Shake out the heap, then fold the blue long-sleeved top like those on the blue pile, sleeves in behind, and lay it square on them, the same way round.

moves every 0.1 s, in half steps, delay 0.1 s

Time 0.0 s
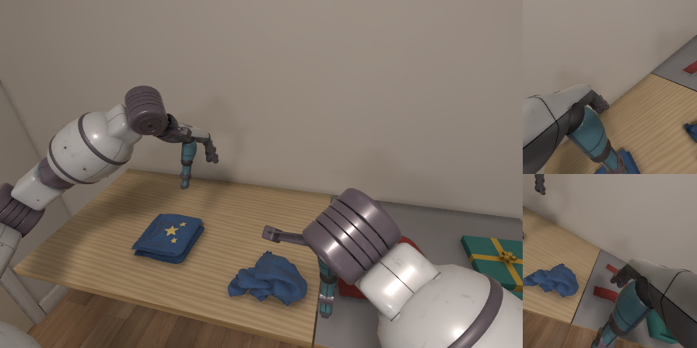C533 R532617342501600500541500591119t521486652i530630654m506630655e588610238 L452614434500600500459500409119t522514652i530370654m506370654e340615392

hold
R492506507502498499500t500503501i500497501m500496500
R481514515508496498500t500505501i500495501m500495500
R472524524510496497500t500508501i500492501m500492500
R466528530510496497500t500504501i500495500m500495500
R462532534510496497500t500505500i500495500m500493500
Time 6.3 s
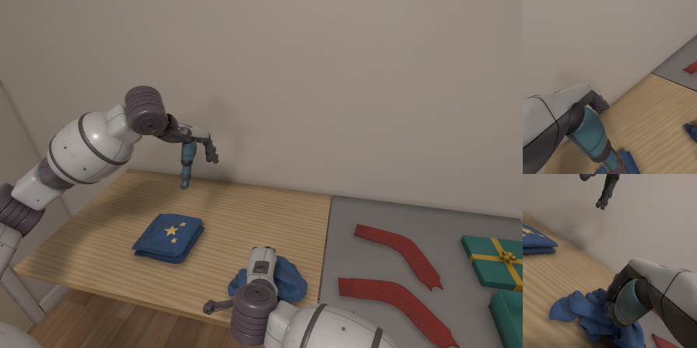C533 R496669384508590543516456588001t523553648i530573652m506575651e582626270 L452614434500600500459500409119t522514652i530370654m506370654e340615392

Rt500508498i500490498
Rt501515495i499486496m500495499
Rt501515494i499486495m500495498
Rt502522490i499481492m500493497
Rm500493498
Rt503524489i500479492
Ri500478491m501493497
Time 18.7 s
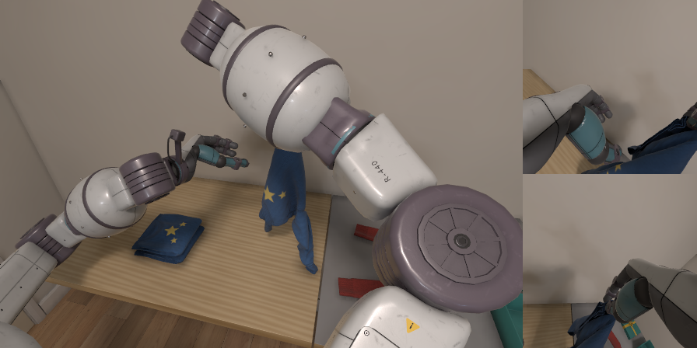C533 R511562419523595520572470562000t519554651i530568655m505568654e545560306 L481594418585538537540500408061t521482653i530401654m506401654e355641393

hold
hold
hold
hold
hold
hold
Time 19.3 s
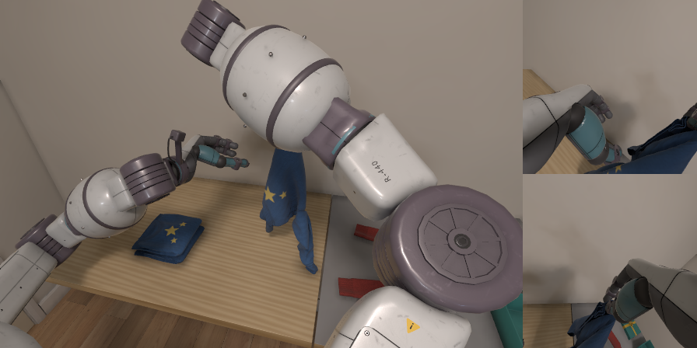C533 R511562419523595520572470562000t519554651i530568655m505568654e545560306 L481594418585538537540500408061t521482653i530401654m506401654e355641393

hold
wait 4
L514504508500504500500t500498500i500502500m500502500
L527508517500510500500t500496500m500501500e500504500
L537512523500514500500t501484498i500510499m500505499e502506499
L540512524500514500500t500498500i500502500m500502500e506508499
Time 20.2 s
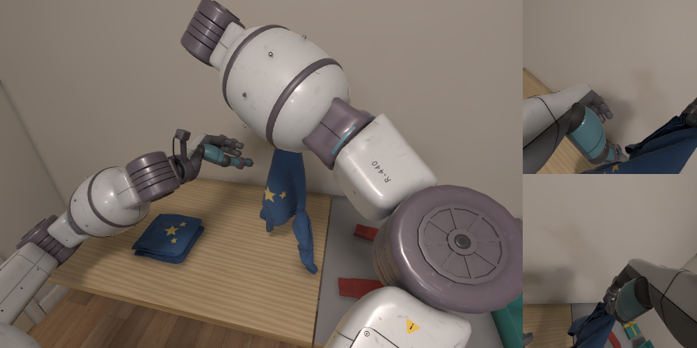C533 R511562419523595520572470562000t519554651i530568655m505568654e545560306 L485595420587538533536500407057t521480653i530403654m506402654e355642393

L544512522499514498500t500499500i500503500m500504500e515512499
R500500500 L545514521499514498500t500501501i500501501m500500501e513512500
L543516520500514500500t501487499i500509499m500504500
L539514517500514500500t500499500i500502500m499502500
L534512513t499500500i500502500m500501500
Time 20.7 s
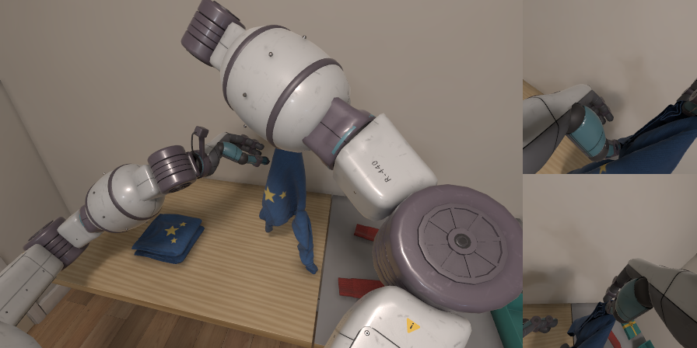C533 R511562419523595520572470562000t519554651i530568655m505568654e545560306 L497599426590538521523500403040t522470653i530412654m506407654e359644393

L533512510t499506501i500497501m500502501
L532514508502500499500m500502500
L532514508
L531512506
L528510505e521500500
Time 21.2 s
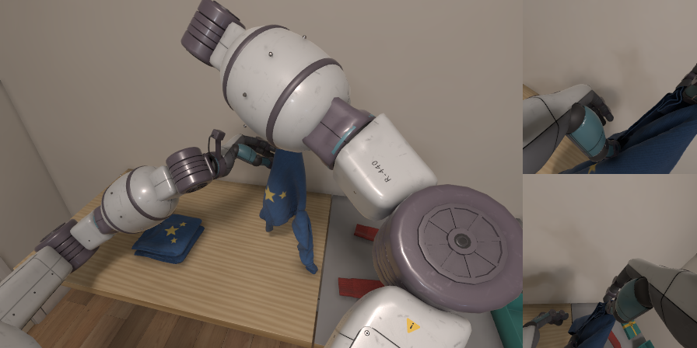C533 R511562419523595520572470562000t519554651i530568655m505568654e545560306 L506602428591538519520500402044t521474653i530410655m506409654e365646393

L525510505e519498501
L523510501e521502500
L519510501e518504499
L514506501e511502499
L507504501
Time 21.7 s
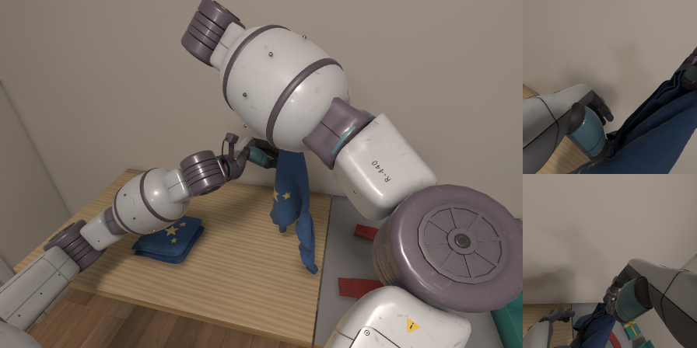C533 R511562419523595520572470562000t519554651i530568655m505568654e545560306 L512605429591538519521500402044t521474653i530410655m506409654e370647393

hold
hold
hold
hold
hold
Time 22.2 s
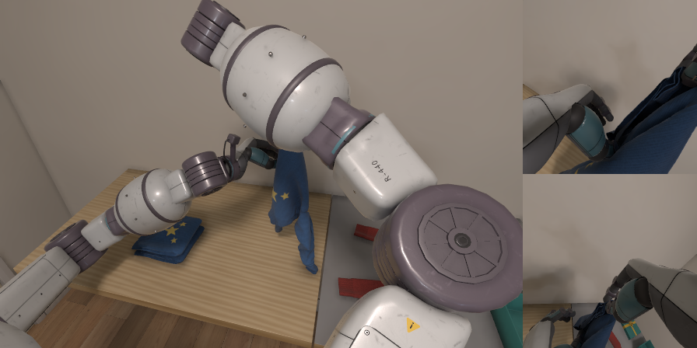C533 R511562419523595520572470562000t519554651i530568655m505568654e545560306 L512605429591537519521500402044t521474653i530410655m506409654e371647393

hold
hold
hold
hold
hold
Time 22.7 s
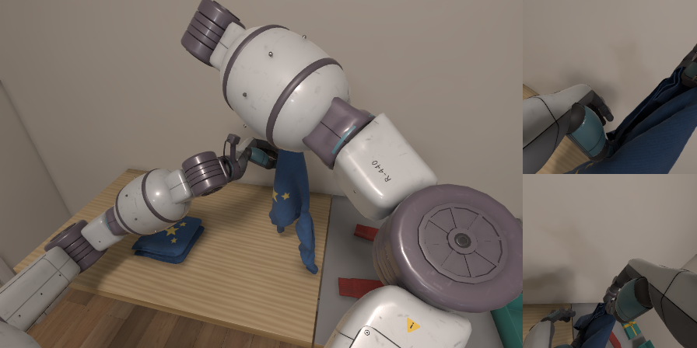C533 R511562419523595520572470562000t519554651i530568655m505568654e545560306 L512605429591537519521500402044t521474653i530410655m506409654e371647393

hold
hold
hold
hold
hold
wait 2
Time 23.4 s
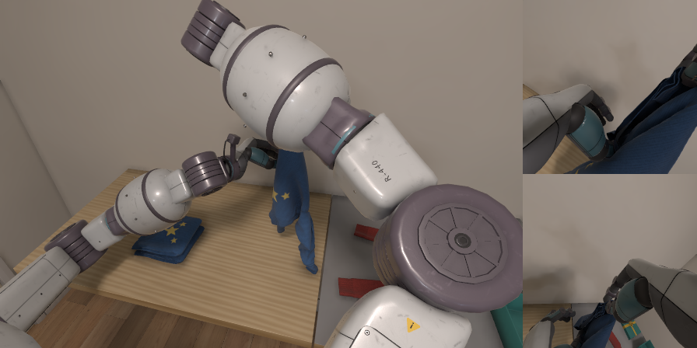C533 R511562419523595520572470562000t519554651i530568655m505568654e545560306 L512605429591537519521500402044t521474653i530410655m506409654e371647393

hold
hold
hold
L505500502t500497500i500502500m500503500
L509502504t501494499i500505499m500501500
L512502505t500498500i500502500
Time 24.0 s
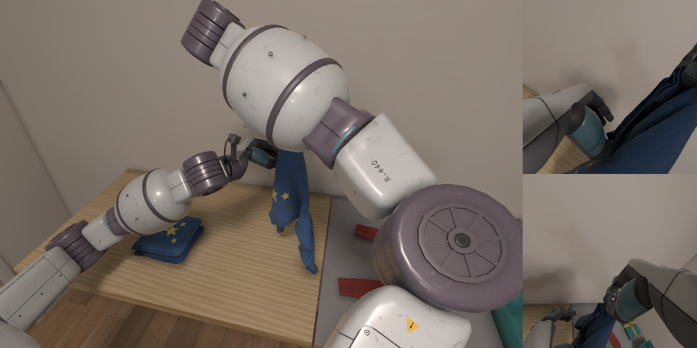C533 R511562419523595520572470562000t519554651i530568655m505568654e545560306 L513605430591537519520500402042t521473653i530411655m506411654e371647393

L515502506t500497500i500504500m500503500
L512500505t500497500i500504500m500504500
L509502504t500496500i500506500m500504500
L506502503t500496500i500505500m500504500
L506502503t500496500i500504500m500504500
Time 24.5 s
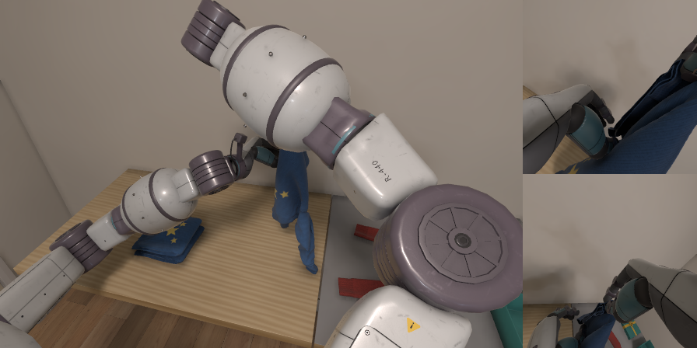C533 R511562419523595520572470562000t519554651i530568655m505568654e545560306 L516606431591537519520500402031t522468653i530418655m506415654e374647393

Lt500496500m500504500
Lt500499500i500502500m500501500
Lt500491498i500508498m500503499
Lt499499500i501500500m500502500
Lt500495499i500503499
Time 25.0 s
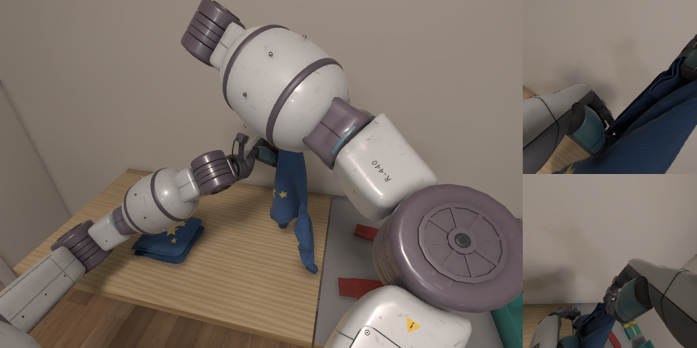C533 R511562419523595520572470562000t519554651i530568655m505568654e545560306 L517606431591537519521500402019t522461652i530425654m506419654e375647392

Lt500503501i500496501
hold
Li500497501
hold
Lt500501500
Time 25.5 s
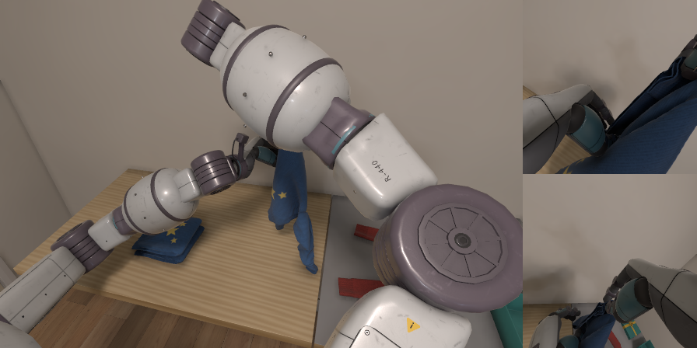C533 R511562419523595520572470562000t519554651i530568655m505568654e545560306 L517606431591537519521500402021t522462653i530421655m506420654e375647392

hold
hold
hold
hold
hold
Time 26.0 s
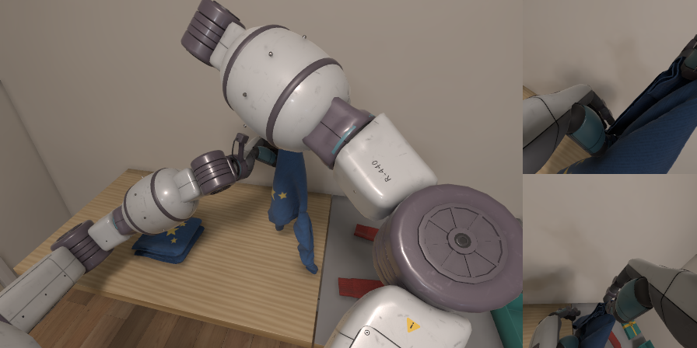C533 R511562419523595520572470562000t519554651i530568655m505568654e545560306 L517606431591537519521500402022t521463653i530421655m506420654e375647392

hold
hold
hold
hold
hold
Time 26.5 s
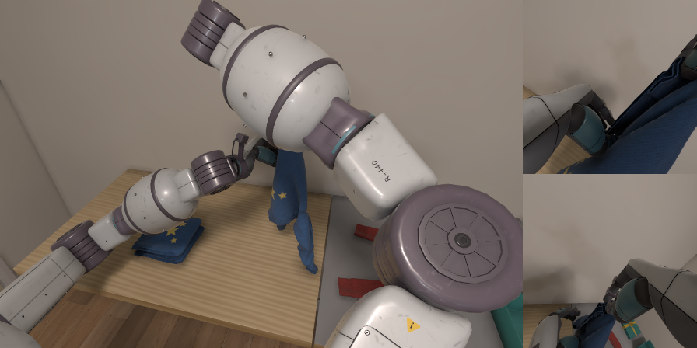C533 R511562419523595520572470562000t519554651i530568655m505568654e545560306 L517606431591537519521500402022t521463653i530421655m506420654e375647392

hold
hold
hold
hold
hold
hold
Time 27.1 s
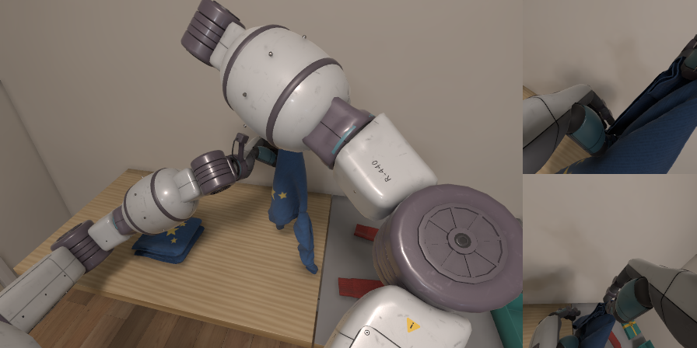C533 R511562419523595520572470562000t519554651i530568655m505568654e545560306 L517606431591537519521500402022t521463653i530421655m506420654e375647392

hold
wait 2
Lt500498500i500502500m500503500
Lt500495499i500504499m500501500
Lt500499500i500502500
Lt500498500i500502500m500501500
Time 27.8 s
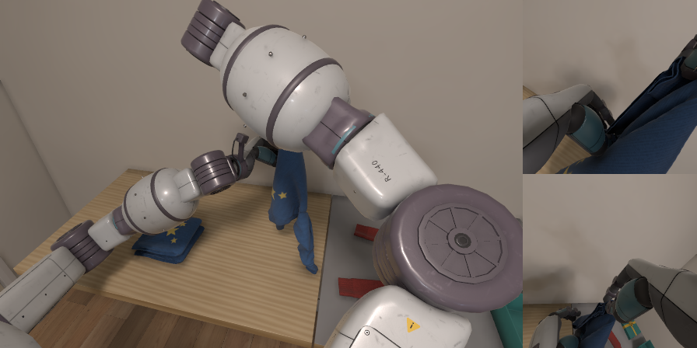C533 R511562419523595520572470562000t519554651i530568655m505568654e545560306 L517606431591537519521500402017t521461653i530424654m506422654e375647392

Lt501490498i500507498m500504499
Lt500499500i500503500m500502500
Lt500498499i500503499
Lt501490497i500507498m500503499
Lt502481494i500512496m500506498
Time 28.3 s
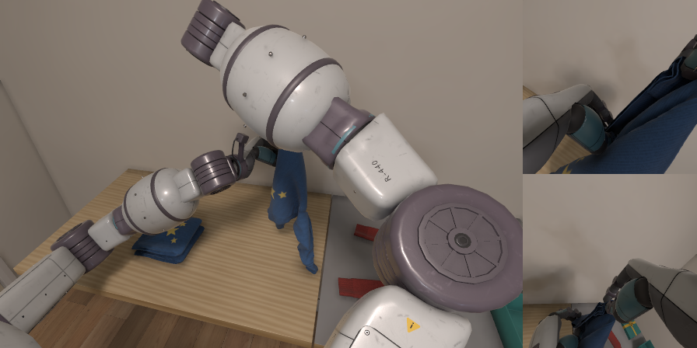C533 R511562419523595520572470562000t519554651i530568655m505568654e545560306 L517606431591537519521500402011t522457652i530428654m506424654e375647392

Li500511496
Lt501488496m500504499
Lt501491497i499508498
Lt502484494i499513496m500504499
Lt502482493i499514495
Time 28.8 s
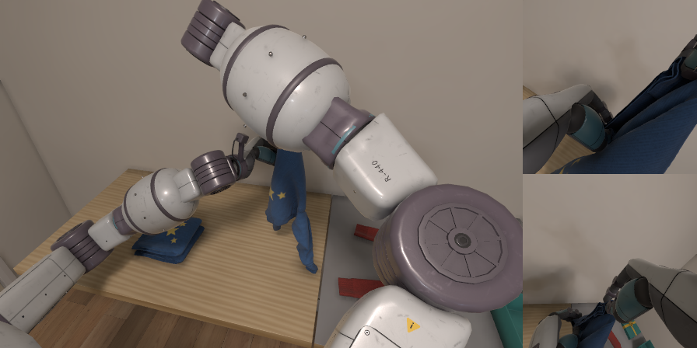C533 R511562419523595520572470562000t519554651i530568655m505568654e545560306 L517606431591537519521500402000t522450651i530431653m506430652e375647392

Lt503473488i499520491m500507497
Lt504471486i499522490m501506497
Lt504471486i500523490m501506498
Lt505471486
Lt506470486i504524490
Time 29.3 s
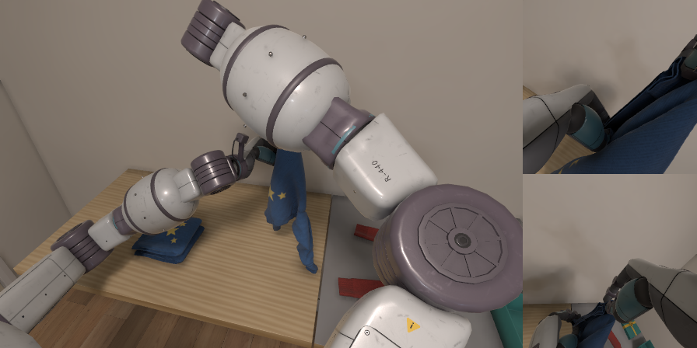C533 R511562419523595520572470562000t519554651i530568655m505568654e545560306 L517606431591537519521500402000t519449651i525430654m506434651e375647392

Lm500507497
Lt506469486i503525489
hold
hold
Lm501507497
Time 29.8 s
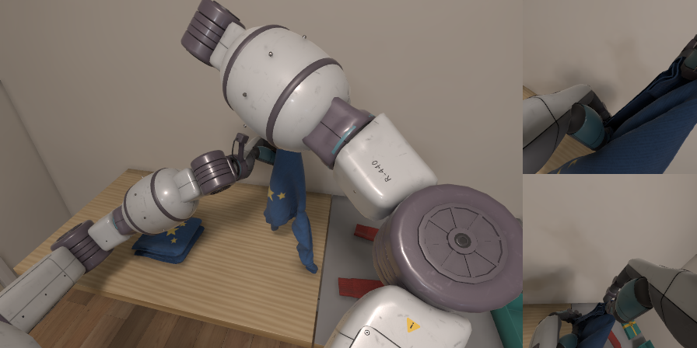C533 R511562419523595520572470562000t519554651i530568655m505568654e545560306 L517606431591537519521500402000t520448651i528431654m506434652e375647392

Li501525489
L500498500
R503496501502494499500 L499494503502502504500
R506492503504486498500 L496490505504502507500t505469485i500525488m500508496
R508492502504484498500 L492488507505502509500
